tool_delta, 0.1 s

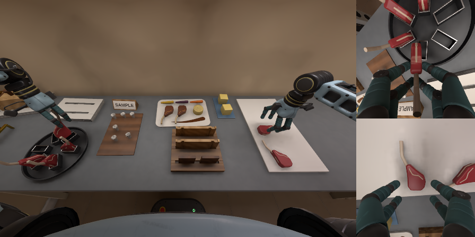R 430 449 326, 0 100 0, -6 0 -100, 59, tips 19 -38 131, 19 37 131, -19 38 131, -19 -38 131. L -501 415 310, 23 96 -18, -83 29 48, 16, tips 19 17 130, 19 -15 130, -19 -6 131, -19 4 131. Base. Head 0 52. Camera 530, 0 79 62, 100 0 0

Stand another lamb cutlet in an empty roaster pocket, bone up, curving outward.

R501500509500500502501t500499500i500501500m500500500r500499500 L501504510500500500485t500491497i500514494m500517492r500483491 E501500
